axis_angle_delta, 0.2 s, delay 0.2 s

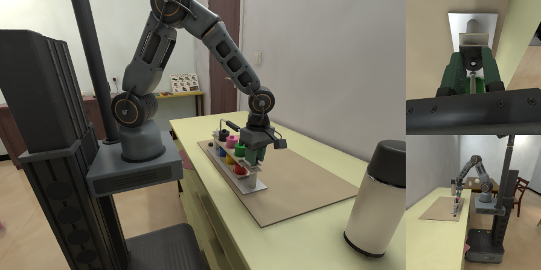R 402 -187 888, -1 3 -100, -98 -20 0, 25. Base. Camera 90 -632 1181, 28 89 -37, 95 -31 -4

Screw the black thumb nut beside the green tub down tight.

position: 0.0 0.0 0.0; rotation: 0.00 0.00 -1.00 48.2; gripper: 4.0
